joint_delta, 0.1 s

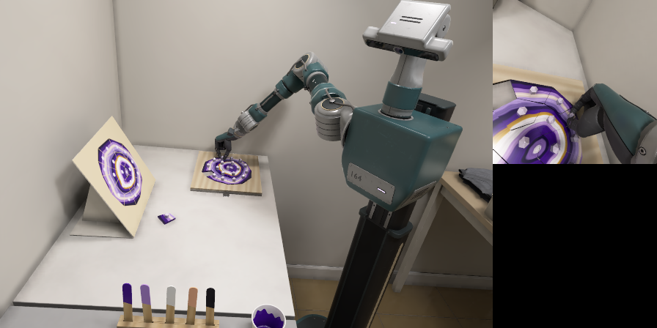R joints 67 126 -123 91 38 -11 87, 57 -715 833, 1 0 -100, 38 -92 0, 1, tips 15 34 124, 16 57 125, 7 45 63, -10 42 56, -22 42 51. Torso joints 708. Base. Camera 805 391 1512, -55 -69 -47, -81 58 10

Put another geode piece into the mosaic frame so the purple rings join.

R494500504501503501500499t500499500m500500500r500500500l500500500 B500500500
